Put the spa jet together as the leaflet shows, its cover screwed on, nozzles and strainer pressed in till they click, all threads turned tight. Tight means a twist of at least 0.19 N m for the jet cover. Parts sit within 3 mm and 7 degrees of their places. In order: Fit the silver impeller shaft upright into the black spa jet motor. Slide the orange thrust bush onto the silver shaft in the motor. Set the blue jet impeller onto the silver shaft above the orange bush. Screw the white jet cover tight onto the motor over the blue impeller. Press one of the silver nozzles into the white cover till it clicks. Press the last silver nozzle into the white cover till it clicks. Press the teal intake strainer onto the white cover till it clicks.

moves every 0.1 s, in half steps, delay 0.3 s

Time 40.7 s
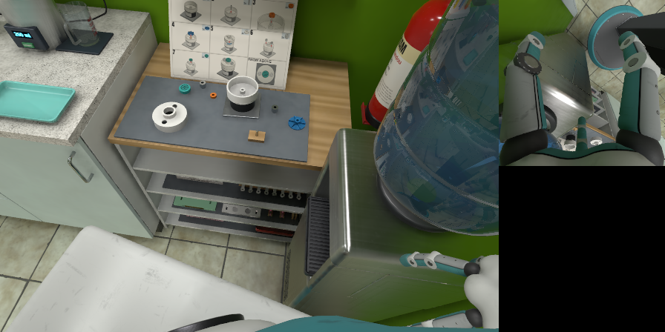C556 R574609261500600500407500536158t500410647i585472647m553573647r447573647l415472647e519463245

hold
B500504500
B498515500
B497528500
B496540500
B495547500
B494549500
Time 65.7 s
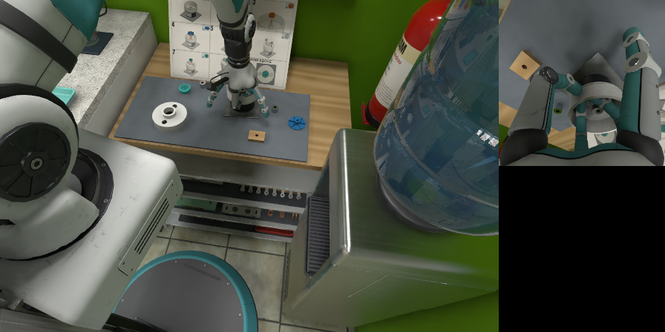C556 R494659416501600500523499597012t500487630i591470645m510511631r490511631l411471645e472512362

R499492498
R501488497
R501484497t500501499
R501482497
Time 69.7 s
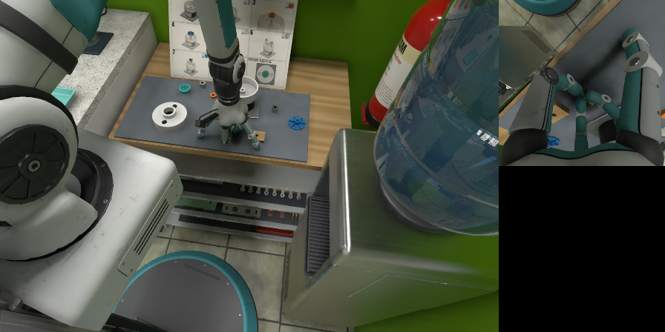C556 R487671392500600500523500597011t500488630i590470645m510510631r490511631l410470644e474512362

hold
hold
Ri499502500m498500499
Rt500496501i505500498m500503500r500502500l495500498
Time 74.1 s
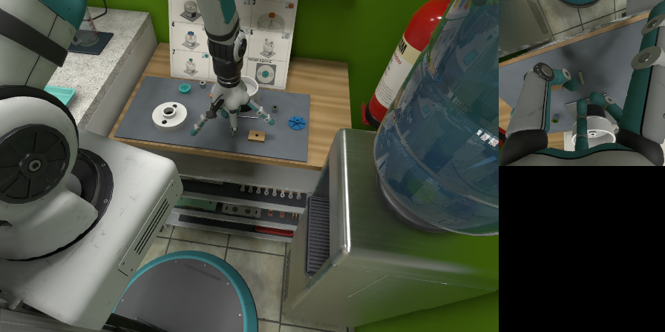C556 R488657395500600500478500597026t500479632i612463630m512517632r488517632l388464630e472501356

R505496507500464500500i502499498
R504500505500466500500
R504502505500466500500
R504506505500466500500
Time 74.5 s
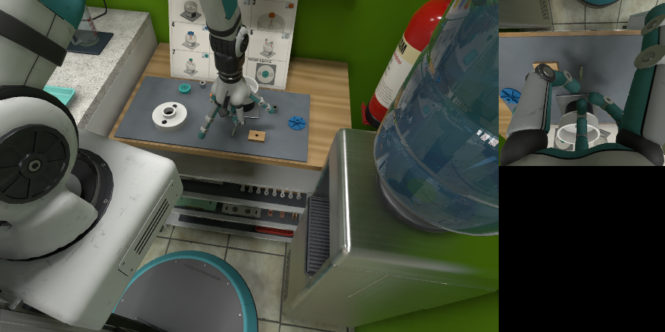C556 R489655397500600500452500588021t500482631i609464632m511515631r489515631l390464631e472501356

R504510505500468500500
R503516503500472500500
R503520501500476500500
R502522499502482499500
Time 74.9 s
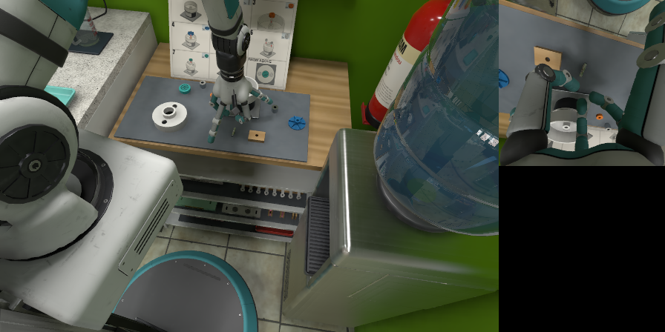C556 R490656398500600500430500572023t500481633i613463629m512516633r488516633l387463629e472502357

R499522498502488499500
R499518498500494500500
R501512497
R501506497
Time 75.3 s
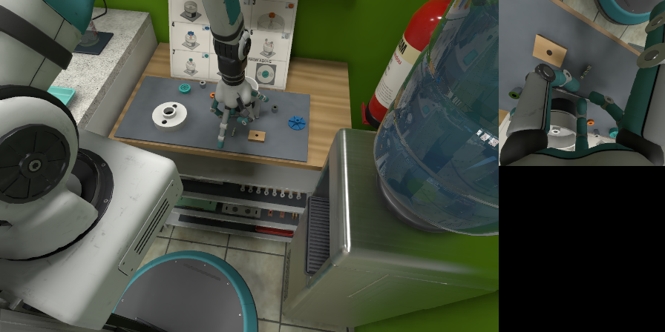C556 R490661399500600500418500557023t500481633i613463629m512516633r488516633l387463629e473506359

R502502499
hold
hold
R499498498
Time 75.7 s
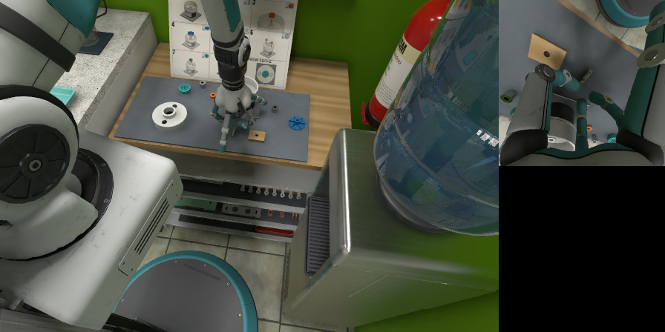C556 R490664399500600500417500555023t500481633i613463629m512516633r488516633l387463629e474509360

hold
R499500498
R499506498500498500500
R499512498
R499520498500498500500
R501526497
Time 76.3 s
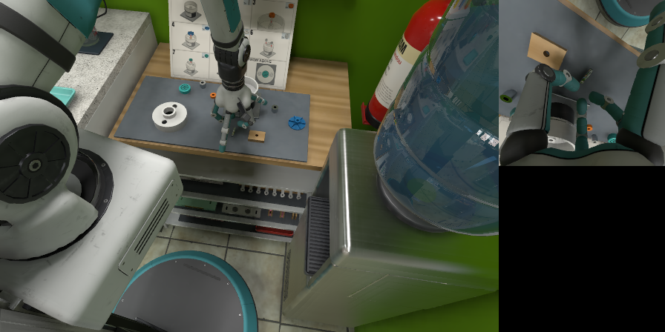C556 R490664399500600500417500555023t500481633i613463629m512516633r488516633l387463629e474509360

R501524497
R499522498
R499516498
R501510497
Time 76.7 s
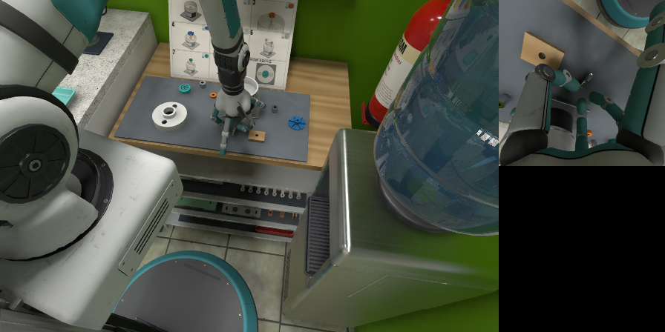C556 R490669399500600500416500554023t500481633i613463629m512516633r488516633l387463629e474513362

hold
hold
hold
Rt500502500m499498500r501498500
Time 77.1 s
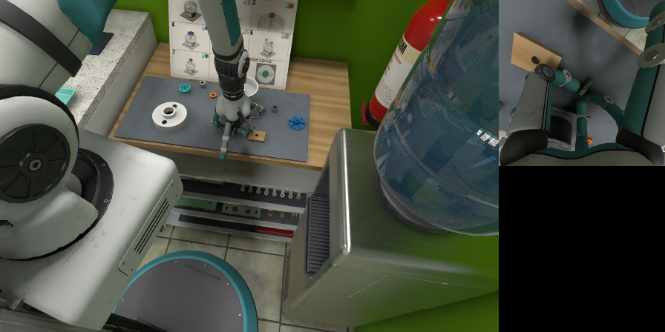C556 R490673399500600500416500554023t500481633i613463629m512516633r488516633l387463629e475516363

R499498498t500505500m497496500r503496500
Rt500505500m497496500r503496500
Rt500505500m497496500r503496500
Rt500505500m497496500r503496500
Rt500505500m497496500r503496500
Rt500505500m497496500r503496500
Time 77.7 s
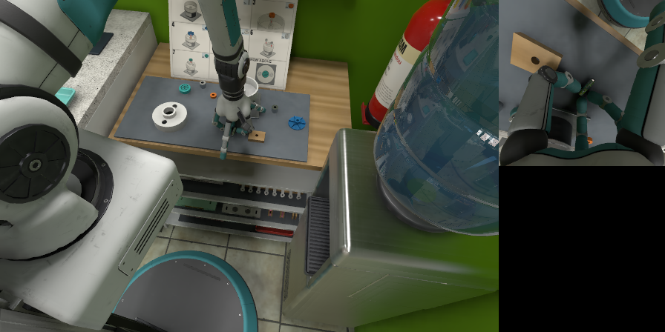C556 R490673399500600500416500554016t500485633i613463629m510513633r490513633l387463629e475516363

Rt500505500m496495500r504495500
Rt500501499m499499499r501499499
Rt500502497i498501502m498498497r502498497l502501502
Rt500504495i495502505m497497495r503497495l506502505
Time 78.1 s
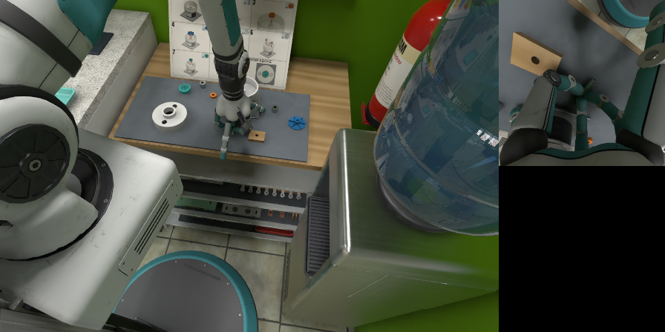C556 R490673399500600500416500554006t500490633i613463629m507509634r493509634l387463629e475516363

Rt500504497i494502505r503497497
Ri494502505m497497497l506502505
Ri494502505l506502505
Ri494502505l506502505
